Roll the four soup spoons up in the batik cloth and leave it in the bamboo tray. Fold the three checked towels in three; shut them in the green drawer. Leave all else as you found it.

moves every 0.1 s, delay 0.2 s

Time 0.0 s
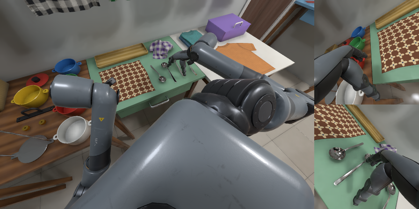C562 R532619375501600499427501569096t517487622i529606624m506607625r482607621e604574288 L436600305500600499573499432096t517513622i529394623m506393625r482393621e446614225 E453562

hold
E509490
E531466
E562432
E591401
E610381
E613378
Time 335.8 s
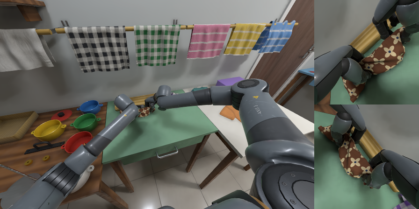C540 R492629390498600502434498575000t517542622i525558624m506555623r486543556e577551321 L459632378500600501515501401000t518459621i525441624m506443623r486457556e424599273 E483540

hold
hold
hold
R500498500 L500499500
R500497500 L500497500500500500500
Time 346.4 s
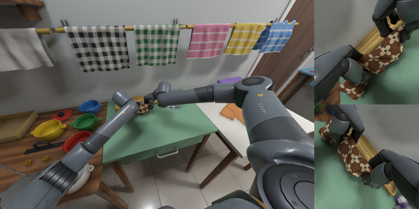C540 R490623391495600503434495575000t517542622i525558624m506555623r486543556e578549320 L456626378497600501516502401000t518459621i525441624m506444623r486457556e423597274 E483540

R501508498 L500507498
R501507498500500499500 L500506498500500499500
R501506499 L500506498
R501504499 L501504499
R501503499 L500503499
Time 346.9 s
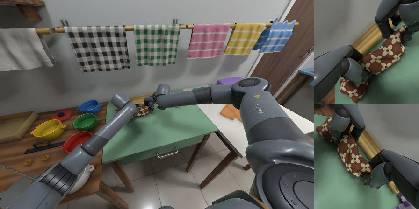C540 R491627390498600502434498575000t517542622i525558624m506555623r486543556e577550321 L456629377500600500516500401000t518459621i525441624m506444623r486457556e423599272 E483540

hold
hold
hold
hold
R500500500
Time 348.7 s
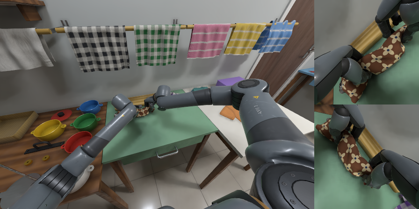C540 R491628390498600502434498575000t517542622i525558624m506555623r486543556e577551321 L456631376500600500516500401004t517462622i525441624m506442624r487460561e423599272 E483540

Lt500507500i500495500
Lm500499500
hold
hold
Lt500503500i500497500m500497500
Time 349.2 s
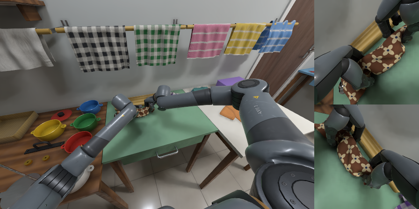C540 R491628390498600502434498575000t517542622i525558624m506555623r486543556e577551321 L456631376500600500516500401035t517479624i526428625m506427624r487460567e423599272 E483540

Lt500508500i501492500m500492500
Lt500511500i501490500m500490500
Lt500508500
Lm500496500
L500499500
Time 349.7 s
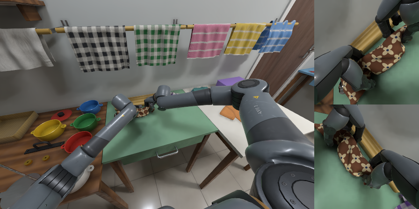C540 R491628390498600502434498575000t517542622i525558624m506555623r486543556e577551321 L456631376500600500516500401052t517488624i527419625m506419624r487460567e423599272 E483540

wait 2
Lt500503500i500497500m500497500
Lt500504500i500496500m500496500
hold
Li500498500
hold
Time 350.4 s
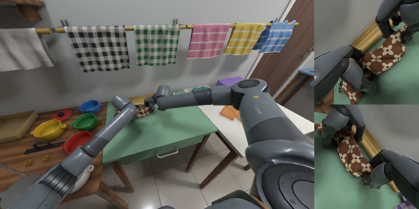C540 R491628390498600502434498575000t517542622i525558624m506555623r486543556e577551321 L456631376500600500516500401063t517493624i527414625m506413624r487460567e423599272 E483540

hold
L500499500t500501500
L500493500t500504500i500496500m500496500
L500486500t500503500i500497500m500497500
L499477499t500507500i501493500m500493500
L496471498500501500500t500503500i500497500m500497500
L489472495500503500500t500507500i501494500m500493500
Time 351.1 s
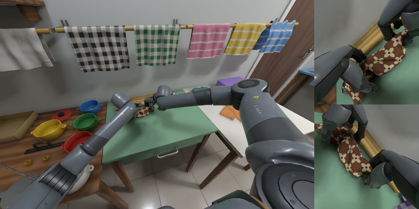C540 R491628390498600502434498575000t517542622i525558624m506555623r486543556e577551321 L456627376500600500516500401071t516497624i528410625m506410624r487460567e423599272 E483540

L481478492499505500500t500503500i500497500m500497500
L476484489499506500500t501507500i501493500m500493500e479496491
L473488488500506500500t501503500i500497500m500497500
L472493487500506500500t500506499i501494499m500493500
L472497486500507500500
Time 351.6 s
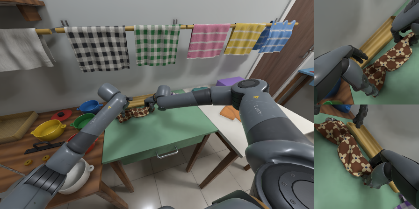C540 R491629390498600502434498575000t517542622i525558624m506555623r486543556e577551321 L448614373500600500508500400090t517506624i528400625m506401625r487460567e416596271 E483540

L472500485499509500500
L472501484499509500500
L475501484500508499500
L479502486500507499500
L484503489500505500500
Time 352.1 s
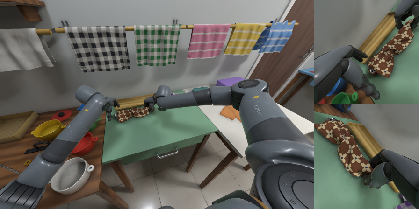C540 R491629390498600502434498575000t517542622i525558624m506555623r486543556e577551321 L432613365500600501493501400096t516511623i529395624m506395625r487460567e405597262 E483540

L489502492499504500500
L494501496
hold
L500500500
hold
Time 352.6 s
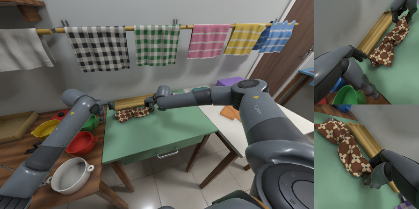C540 R491629390498600502434498575000t517542622i525558624m506555623r486543556e577551321 L426614360501600500485500401096t516511623i529395624m506395625r487460567e400598256 E483540

hold
L499502498500497500500
L498504495499495500500
L498508492498492500500
L497510491498489500500
L498512491498488500500
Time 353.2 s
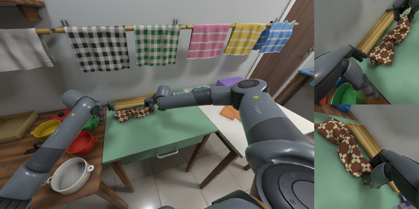C540 R491629390498600502434498575000t517542622i525558624m506555623r486543556e577551321 L425616359501600499491499400096t516511623i529395624m506395625r487460567e400598255 E483540

L498513493498488500500
L499514496498490500500
L500515498498494500500
L501515499
L501513499
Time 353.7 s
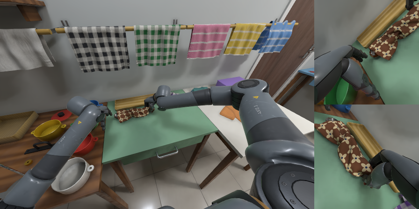C540 R491629390498600502434498575000t517542622i525558624m506555623r486543556e577551321 L425623355501600495511495401096t516511623i529395624m506395625r487460567e402602252 E483540

L501509500
L501506500
hold
hold
hold
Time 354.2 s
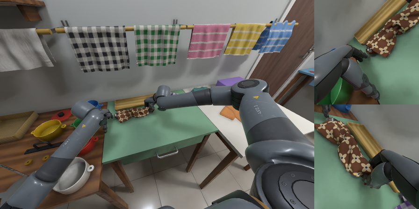C540 R491629390498600502434498575000t517542622i525558624m506555623r486543556e577551321 L425628355501600495512495401096t516511623i529395624m506395625r487460567e403604251 E483540

L501500500
L502500501501500498500
L503501501502500496500
L504501501502500495500
L504501501501500495500
L504501501501500495500
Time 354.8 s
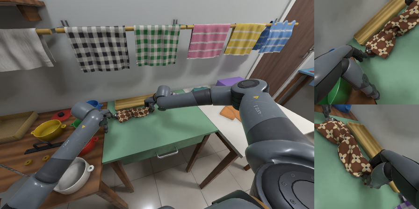C540 R491629390498600502434498575000t517542622i525558624m506555623r486543556e577551321 L426629355505600496512496401096t516511623i529395624m506395625r487460567e403605250 E483540

L504501501502500494500
L505501501502500494500
L505501501502500494500
L505501501502500495500
L505501501502500495500
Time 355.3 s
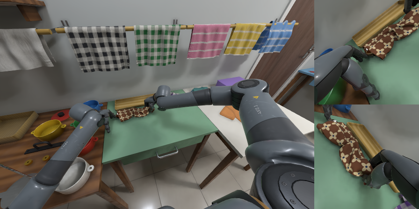C540 R491629390499600502434498575000t517542622i525558624m506555623r486543556e577551321 L429629356515599499511498401096t516511623i529395624m506395625r487460567e405607249 E483540

L505501502502500494500
L505500501501500494500
L504500501501500495500
L505501501502500495500
L505502501502500495500
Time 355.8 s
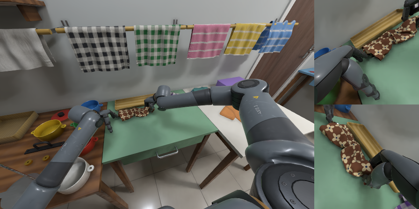C540 R491629390498600502434498575000t517542622i525558624m506555623r486543556e577551321 L432629357526597502512499401096t516511623i529395624m506395625r487460567e406609247 E483540

L504501501502500495500
L503500500501501496500
L502500500
hold
hold
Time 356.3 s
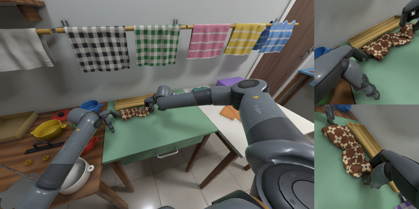C540 R491629390499600502434498575000t517542622i525558624m506555623r486543556e577551321 L434630357533594505511501401096t516511623i529395624m506395625r487460567e407610246 E483540

R501500500
R503500501500502500500
R505500501500503500500
R507500501500504500500
R508500501500504500500
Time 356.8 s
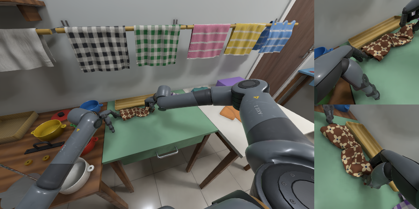C540 R492629390499600502435498576000t517542622i525558624m506555623r486543556e577551321 L434630357533594505511501401096t516511623i529395624m506395625r487460567e407610246 E483540

R507500501500504500500
R505500501e502497499
R503500501500501500500
R501500501500501500500
Li500501500
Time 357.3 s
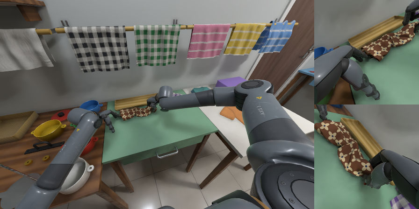C540 R495629390499600502440498580000t517542622i525558624m506555623r486543556e579551320 L434630357533594505511501401096t516511623i529395624m506395625r487460567e407610246 E483540

hold
hold
Rt502519492
Rt501511495i499493497m500496497r500499503
Rt500496500i500502499m500505500r500497506
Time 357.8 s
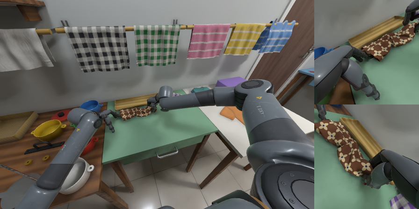C540 R496629391499600502441498580000t517542622i525558624m506555623r486543556e579551320 L434630357533594505511501401096t516511623i529396624m506395625r487460567e407610246 E483540

Rt499487502i501507500m500511501r500499506
Rt499485502i501508500m500511501r500499506
R500499500i501506501m500507501r500500505 Li500502500
Rt500496500m500502500 Li500503501
Li500505501
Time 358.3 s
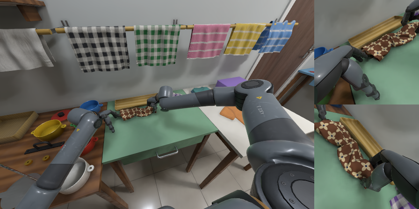C540 R496629391499600502441498580020t517529623i525565624m506566624r487540564e579551320 L434630357533594505511501401096t516511623i529396624m506395625r487460567e407610246 E483540

Rt500497500i500503500m500503500 Li499505501
Rt500491500i501508500m500508500 Li499506502
Rt500489500i501510500m500510500 Li499508502
hold
Li500504501
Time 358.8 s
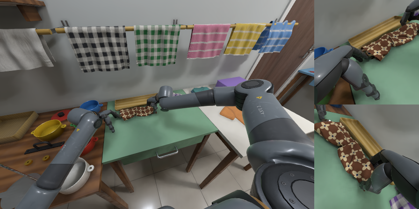C540 R496629391499600502441498580034t516522623i526572625m506572624r487540566e579551320 L434630357533594505511501401096t516511623i528400625m506395625r487460567e407610246 E483540

Li500504501
Li500503501
Li500502500
Li500501500
Li500500499
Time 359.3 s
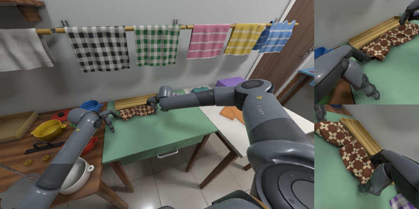C540 R496629391499600502441498580045t516516623i526578625m506577624r487540566e579551320 L434630357533594505511502401094t516511623i528405626m506395625r487460567e407610246 E483540

Li500501500
R500498500t500497500i500503500m500503500 Li500502501
R500492500 Li500503501
R500484500m500503500 Li500502501
R500475500t500493500i501506500m500507500 Li500500499
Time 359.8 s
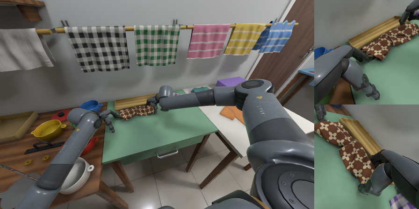C540 R496628391499600502441498580048t516515623i526579625m506579624r487540566e579551320 L434630357533594505511501401094t516511623i528404626m506395625r487460567e407610246 E483540

R497470499499500501500
R488472497 Li500499499
R479478495498501502500m500501500 Li500499500
R472484494498501502500i500502500m500501500e484493506 Li500500501
R470488495498501502500 Li500502501
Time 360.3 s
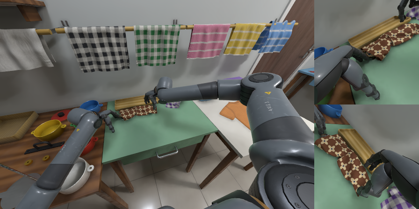C540 R492615390497600501441497581062t516507623i527585625m506586624r487540566e580545319 L434630357533594505511501401095t516511623i528403625m506395625r487460567e407610246 E483540

R468493494498501503500i500501500
R468497493498501503500
R468501493498500503500 Li500501500
R467502493499500503500
R468504493499501503500e478504505
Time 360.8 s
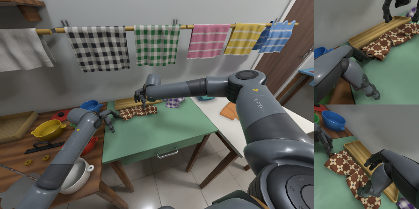C540 R475610386492600497442498582063t516507623i527587625m506587624r487540566e571544323 L434630357533594505511501401095t516511623i528404626m506395625r487460567e407610246 E483540

R468506493498501503500
R469508494498500503500
R471510494498500503500
R476514494
R483518495500501502500
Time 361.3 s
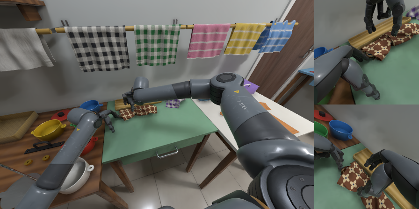C540 R457613383487599494443497582063t516507623i527587625m506587624r487540566e558548326 L434629357533594505511501401095t516511623i528404626m506395625r487460567e407610246 E483540

R491517497
R496512499
R499506500500500500500
hold
hold
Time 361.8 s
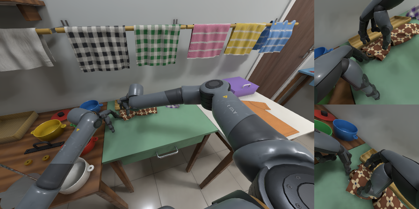C540 R451621381485599493444497583063t516507623i527587625m506587624r487540566e552554326 L434629357533594505511501401095t516511623i528404626m506395625r487460567e407610246 E483540

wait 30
Li500501500
Li500501500
Li500499500
hold
hold
hold
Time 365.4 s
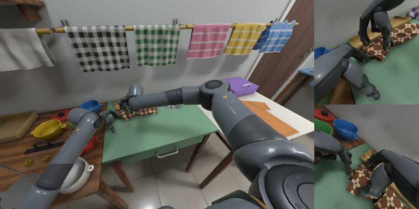C540 R451621381485599493444497582063t516507623i527587625m506587624r487540566e551554326 L434629357533594505511501401095t516511623i528403626m506395625r487460567e407610246 E483540

hold
hold
R499502500 L499501500
R498504500 L497501499500500499500
R497507499 L495501499500500498500
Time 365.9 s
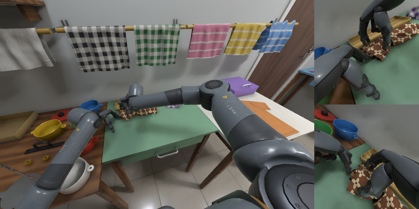C540 R450621381485599493444497583063t516507623i527587625m506587624r487540566e551554326 L434629357533594505511501401095t516511623i528403626m506395625r487460567e407610246 E483540

R497508499 L494500499501500498500i500497499
R498509499 L495500500i501494499
R499510499 L497500501500500499500i501494499
R499511499 L499500504i500496499
R500510500 L500501505
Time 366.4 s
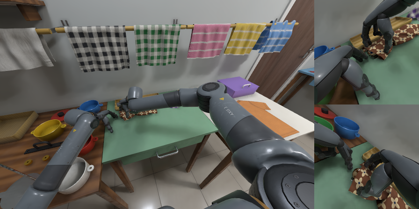C540 R449625381485599493444497582063t516507623i527587625m506587624r487540566e550556326 L432630357536593506511502401096t516511623i529398625m506395625r487460567e407610245 E483540

R500507501 L501500504
R501504500e499499500 L501500503
L501500502
R500501500
hold
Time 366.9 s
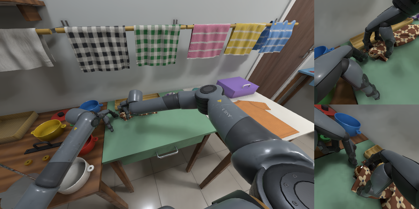C540 R449629381485599493443497582063t516507623i527587625m506587624r487540566e549559326 L432630359536593505511502401096t516511623i529397624m506395625r487460567e407610246 E483540

hold
Rm500500501
R500502500
R500503500
hold
R500504499m500501500
hold
R500505499
Rm500502501
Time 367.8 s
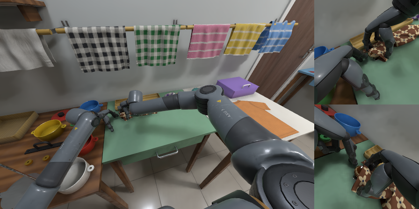C540 R449629381484599494444496582063t516507623i527587625m506586624r487540566e549559326 L432630359536593506511502401096t516511623i529397624m506395625r487460567e407610247 E483540

hold
Rt501500501
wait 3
Rt500501500i500497500m500498501
Rt500503500i500498500m500498500
Rt500514499i500493500m500493499r500500498
Rt501524497i499488499m500488498r500500497
Rt501523496i499487499m500487499r500500497
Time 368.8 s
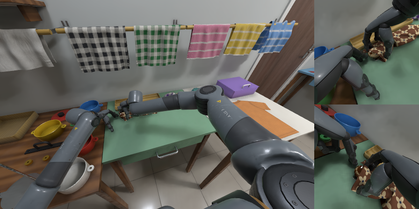C540 R449630381484599494444496582059t517509624i527585625m506585624r487540566e549559326 L432630359536593506511502401096t516511623i529397624m506395625r487460567e407610247 E483540

Rt501513498i499490499m500490500r500500497
Rt500504500r500500497
R499504499t500495501i500497500m500500502r500500497
Rt500494501 Li500498499
Rr500501500
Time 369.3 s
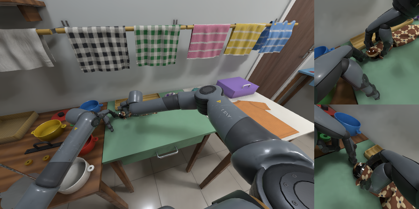C540 R449630381485599494444496582030t517525623i526574624m506570622r487540561e549559326 L432630359536593506511502401096t516511623i529397625m506395625r487460567e407610246 E483540

Rr500500503 Li500497499
Rr500500504
Li500497499
Rr500500502
L500500501
